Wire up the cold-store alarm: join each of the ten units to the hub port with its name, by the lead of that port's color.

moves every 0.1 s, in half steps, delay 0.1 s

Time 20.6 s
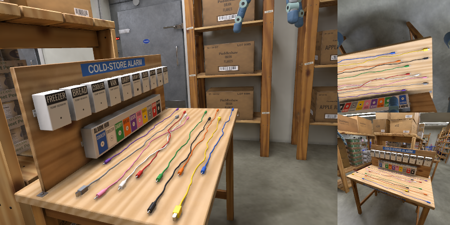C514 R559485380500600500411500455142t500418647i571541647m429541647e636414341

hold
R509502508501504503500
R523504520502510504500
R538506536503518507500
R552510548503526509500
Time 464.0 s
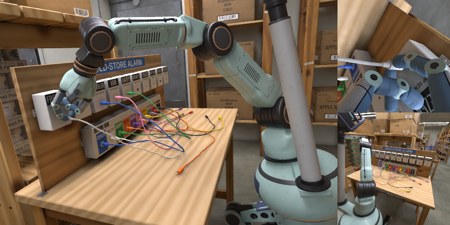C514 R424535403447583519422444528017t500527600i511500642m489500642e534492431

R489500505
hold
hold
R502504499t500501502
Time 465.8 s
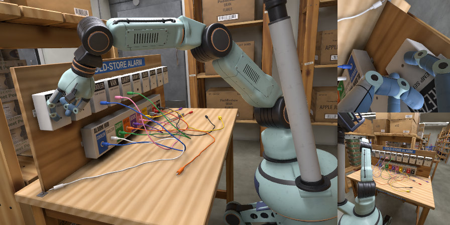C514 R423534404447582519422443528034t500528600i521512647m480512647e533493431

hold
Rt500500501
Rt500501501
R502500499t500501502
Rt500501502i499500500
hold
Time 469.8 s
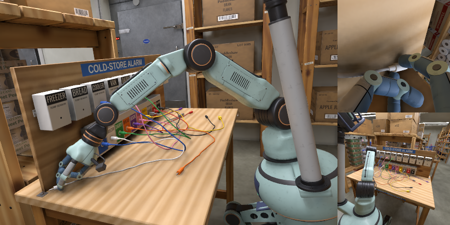C514 R411587400443577472431436466025t500529602i511506644m482511647e522502441

Ri487492490
Ri486494490m512494493
Rm510496495
Rt500499498i486498491
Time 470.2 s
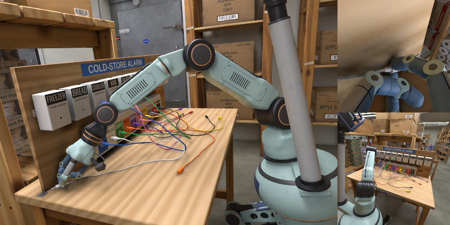C514 R411587400443577472431436466019t500529602i508500641m485505644e522502441

hold
hold
hold
Ri506504502m493504500
Rt500500501i507504500m493504499
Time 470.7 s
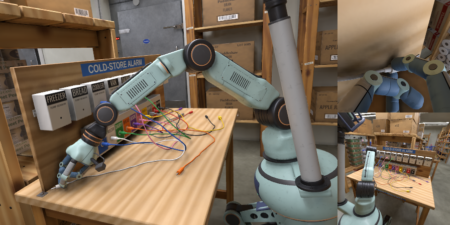C514 R411587400443577472431436466018t500528600i508500640m485506644e522502441

Ri507504499
Rt500501502i508503499m493504498
Ri509504500m492504499
Rt500500498i510505502m490505501
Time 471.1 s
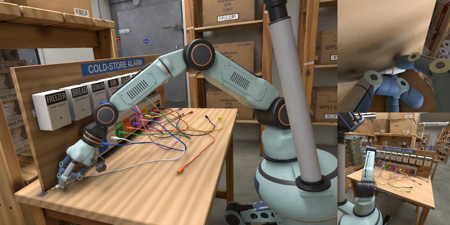C514 R412588399443577472431436466026t500528602i514504639m481508642e522502441

Rm488506503
Ri504503502m490506505
Ri501501501m493505504
Rm496504504
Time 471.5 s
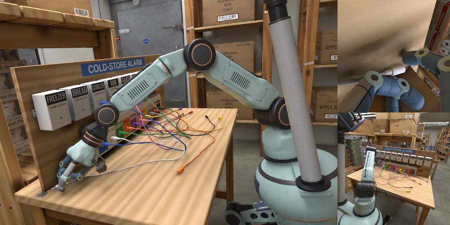C514 R412588399443577472431436466035t500528600i523509641m478509643e523502441

Rt500500501m497504503
Rm496505503
Rt500500502
R500500504501498497500t500500502
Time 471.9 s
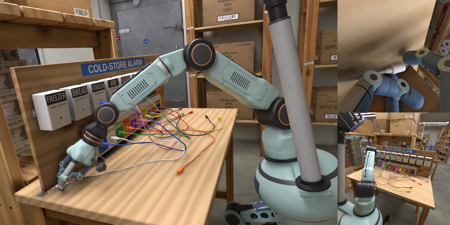C514 R412587400443577472431436466034t500528601i523509642m479509645e522502441

R503500508501498494500m494506501
R501498509501498494500m494504500
R500496507502498496500m492501498
Rm491499498
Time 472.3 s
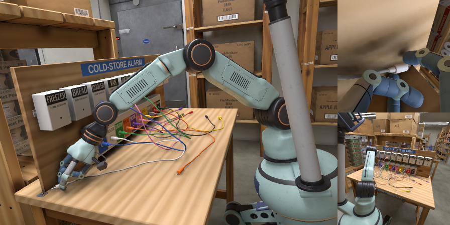C514 R413587400446579472429439464035t500528602i523509642m480511645e522502441

R498496504m491497498
Rm492498499
Rm494499501
Ri491499502m502502503
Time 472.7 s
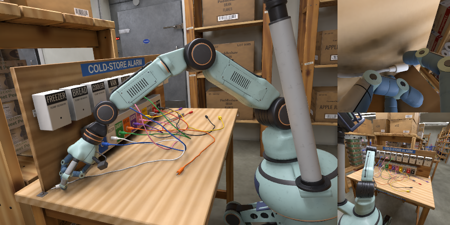C514 R413587401445579473430439463036t500528602i523509642m476506642e523502441

Ri489498500m505503503
Ri489497499m510501502
Ri488494496m516499495
Ri489494495m518499492
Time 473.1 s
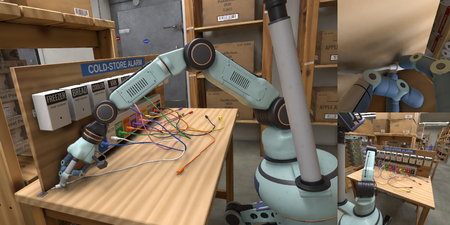C514 R412587401445579473429439464026t500528602i513507642m482508645e523502442

Ri489494495m515494492
Ri487495493m513493492
Rm512491492
Rm511492492
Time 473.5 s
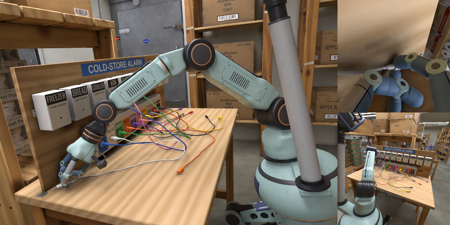C514 R412587401446579473429439464018t500528602i511502641m490507641e522502441

Rt500500498i487499493
Rt500500497
Ri487500494
hold
Ri505503499m496502498
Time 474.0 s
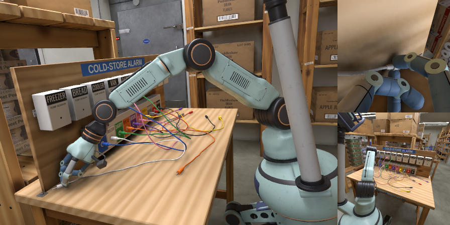C514 R412587401446579472429439464018t500528600i511501641m490506641e522502441

Rt500500501i506505499m493504499
Rt500500502i506506499m493504499
Ri507505499m493504498
Rt500500502i509505501m493503498
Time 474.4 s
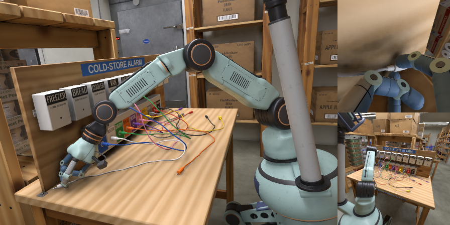C514 R413587401446580473429439464024t500528600i515504640m487508639e522502441

Ri507503501m492504499
Rt500500499i504502502m489506503
Rt500500497i501500501m486508506
Rt500500498m486508506
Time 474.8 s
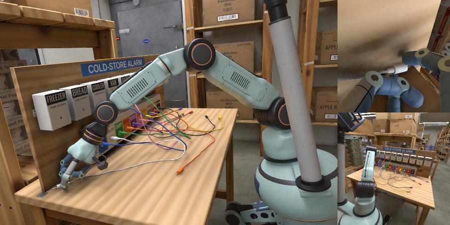C514 R413587401446580473429439464031t500528602i523509641m484509637e523502441

Rm486509505
Rm486509504
Rt500500501m488509503
Rm489508501
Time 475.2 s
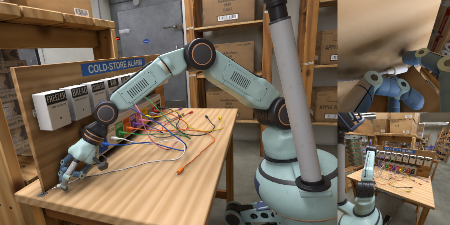C514 R413588400446579473429439464037t500528600i523508641m477514643e523502441

R493492504t500500502m492507500
R493476504m493506498
R493460504m494506498
R492468503t500500501
R490484504
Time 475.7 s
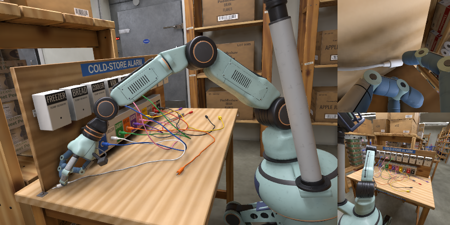C514 R414583401445579473429439464037t500528602i523508641m477513640e524500442

hold
hold
Ri494501503m501501504
Ri494501502m501501503
Ri495501503
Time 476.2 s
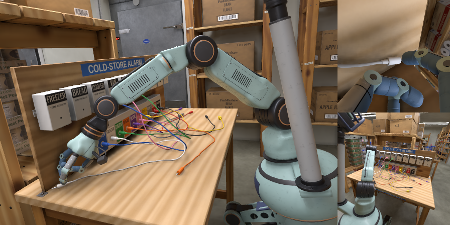C514 R413582401445579473429439465035t500528603i521509643m478512641e524500442

Ri500502503
hold
hold
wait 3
Ri502501500m492506500
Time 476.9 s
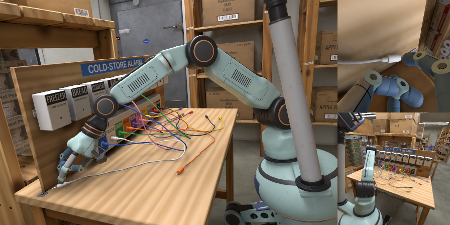C514 R413582401445579473429439465033t500528603i520512646m480511642e524500442

Rm493506499
Rm493506498
Rm493506499
Rm492507500
Rm490509503
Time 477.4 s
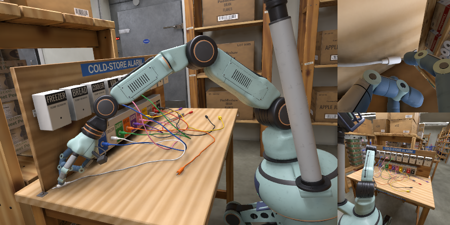C514 R413583401445579473429439464036t500528603i521512646m478512639e524500442

Rm489509504
Rm491509504
Rm493508504
hold
hold
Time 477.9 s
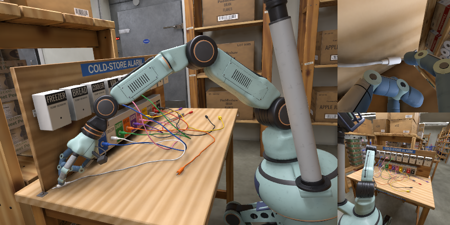C514 R413583401445579473429439464037t500528603i521513647m476513642e524500442

hold
R497496499500506500500
R501498497498516501500m493507502
R502502496498524501500
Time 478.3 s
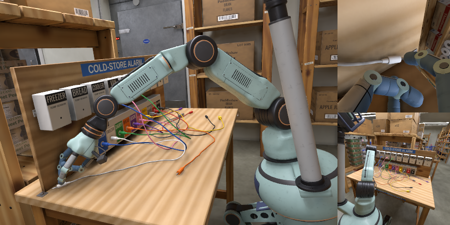C514 R413582401445579474429439466037t500528603i521513647m477514643e525499441

R502508499498526501500
R499512498499524503500m496502501
R496516498499522503500m497502501
R496518500m497503501
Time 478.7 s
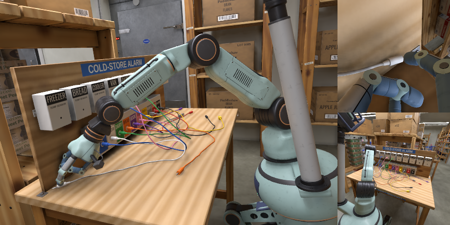C514 R414584401440578484425437480042t500528603i521513647m472519645e525499439

R498518501500504500500m496504501
Rm496505501
R497504499m495505501
Rm495505501
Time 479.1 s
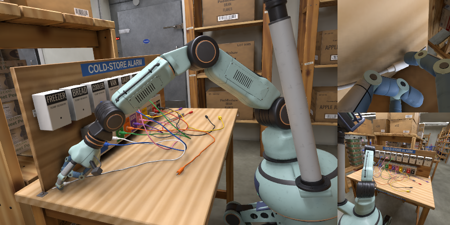C514 R413587401438578488424437485043t500528603i521513647m471521645e525500438

Rm495505501
Ri494496501m494502502
Ri489493496m497499502
Ri488493494m504494502
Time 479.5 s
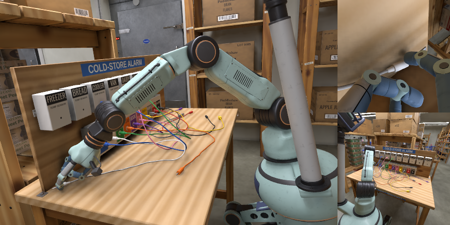C514 R413587401438577488424437485043t500528603i521512647m470521646e525500437

Ri488493494m508493499
Ri488494493m511491496
Ri490494494m512492496
Ri490494494m512493495
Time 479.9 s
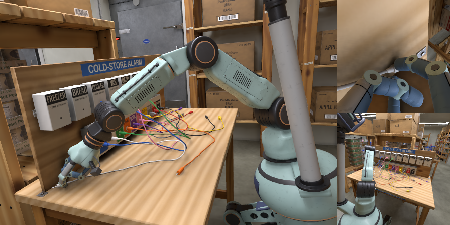C514 R413587401438578488424437484026t500528603i507504641m476514646e524501438

Ri491495494m511494496
Ri490496493m512494494
Rm512494494
Rt500500498i491500495
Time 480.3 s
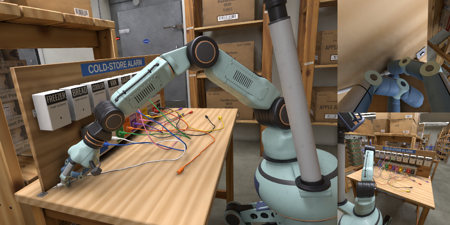C514 R413587401438578487424437484018t500528603i502497637m483510644e524501438

Rt500499497i497503499m507495496
Ri503502503m502496498
R502502499i504501504m500495499
R504490500
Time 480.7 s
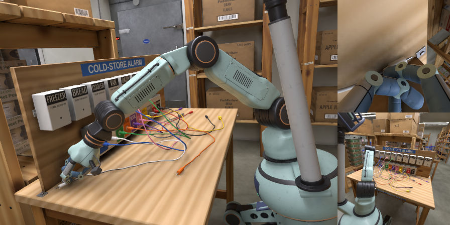C514 R413586401438578487424437484015t500527600i494496632m490508640e524500438

R510478501
R518468503t500501501m502497499
R524464504m503498498
R524468504t500501502
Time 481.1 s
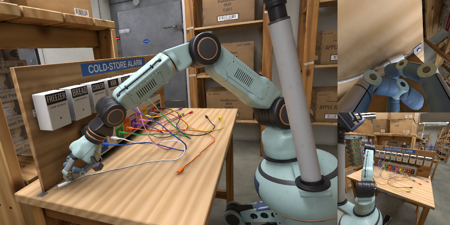C514 R415582401438578487424437484014t500527600i498496635m489505640e527497439

R518474503
R510486501t500499499
R503496501t500499498
Rt500499498
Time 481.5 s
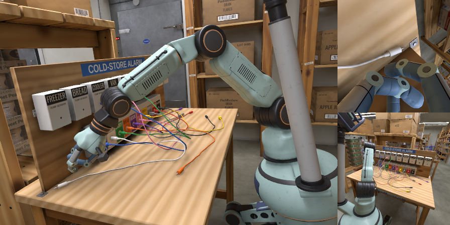C514 R419577402438578487424437484014t500528601i498496635m489505640e531493440

hold
Ri503504505m497503504
Ri510509508m493505505
Rt500501501i510509508
Ri510507506m493504504
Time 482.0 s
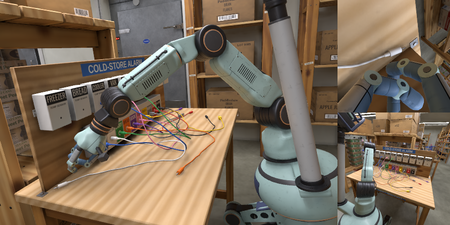C514 R419577402438578487424437484013t500527599i501499639m487507643e531493440

Rt500501502i510506504
Ri509505503
Rt500499498i509505502
Ri507504502
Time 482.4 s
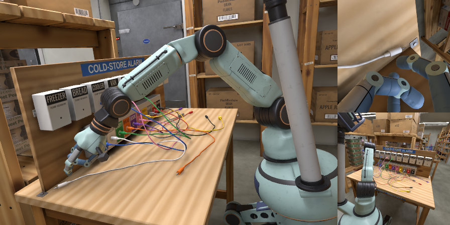C514 R419577402438578487424437484027t500528601i513507645m481511647e531493440

Ri505503501
hold
hold
Rt500500501
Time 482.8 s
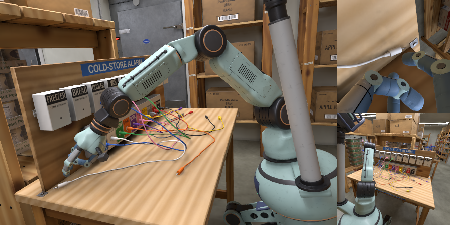C514 R419577402438578487424437484032t500527599i520511647m480511647e531493440

hold
R497502499t500501502
R488510496t500501502
R479522492t500501503
R470532490500502500500
R469536491t500500501
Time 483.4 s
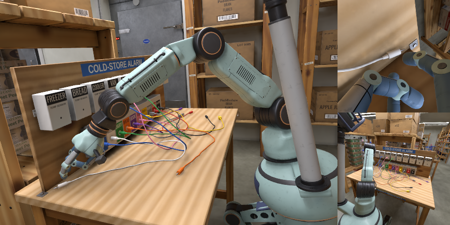C514 R417579401438578487424437484033t500528601i520511647m480511647e529495439

R478534495
R491528496
R505514492500496500500
R516504488501492497500
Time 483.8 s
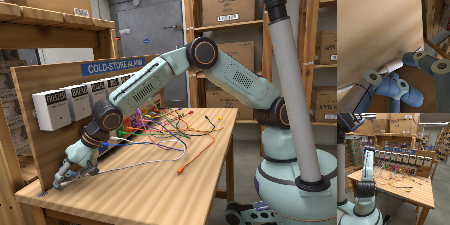C514 R412586400438578488424437485033t500528603i520511647m480511647e524501437

R524500485501482497500
R525500484501472494500
R525498487501466494500
R524498490501464494500
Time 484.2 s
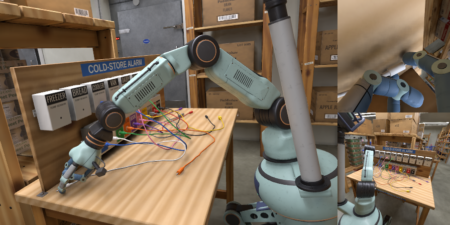C514 R416587396443580481425439474034t500528602i520511647m480511647e525500438

R521498492502462496500
R517500494501462497500
R512502500501466497500
R503500505500468500500
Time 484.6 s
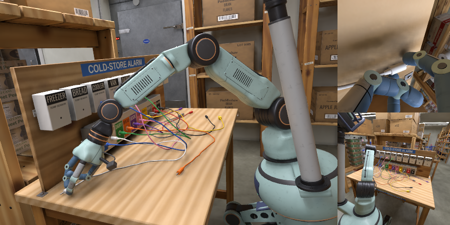C514 R421587394452581467433442454033t500528603i520511647m480511647e525499441

R495496510500474500500
R491494513500482500500
R493496507500492500500
hold
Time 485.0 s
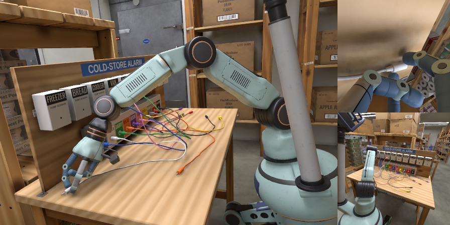C514 R421586395459581459443442442034t500528602i520511647m480511647e523501443

R500500500
hold
R500500500500498500500
R498502501500492500500
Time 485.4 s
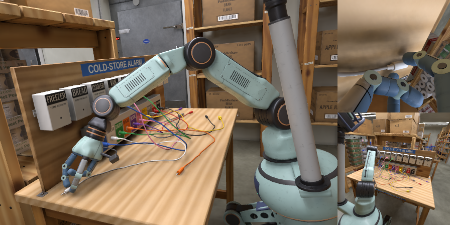C514 R421586396460581458443442441034t500528602i520511647m480511647e523501443

R497502502500488500500
R498504501500490500500
R498504501500492500500
hold
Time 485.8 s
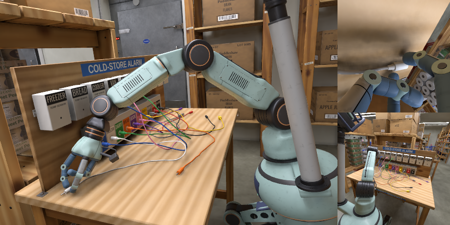C514 R421587396463581456448442437034t500528603i520511647m480511647e522502444

hold
hold
Ri489494499m511494499
Ri483490491m518490491
Ri483490491m517490491
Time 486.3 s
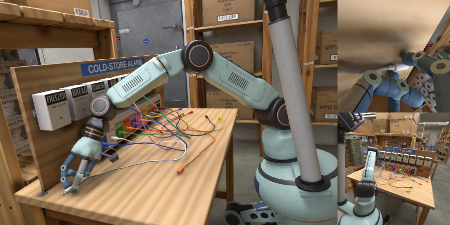C514 R420587396463582455449442437028t500528602i516509647m484509647e521503444

Ri483490489m517490489
Ri482493489m518494489
Ri481496489m519496489
Rm519498489
